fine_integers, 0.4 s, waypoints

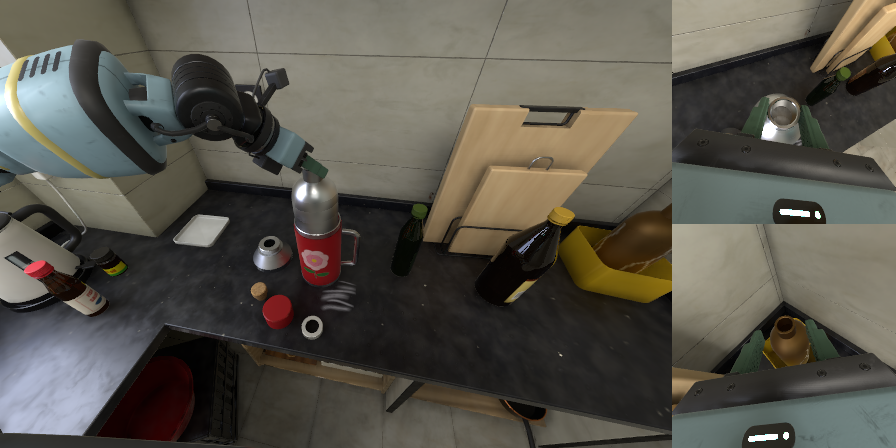R 581 -725 315, 56 -62 -55, -73 -68 1, 58. L 590 68 349, 52 -49 -70, -68 -73 1, 41. Base. Head 3 43. Camera 191 4 570, 73 3 -68, 5 -100 0
58072,-72472,31540,22666,-9835,12152,5799,58951,6830,34943,24729,-9704,10377,4124,0,0,0,462,7519

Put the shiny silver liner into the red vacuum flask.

58038,-72492,31577,22652,-9824,12160,5799,58854,6915,28175,24791,-9726,10309,3129,-1,1,0,444,7513
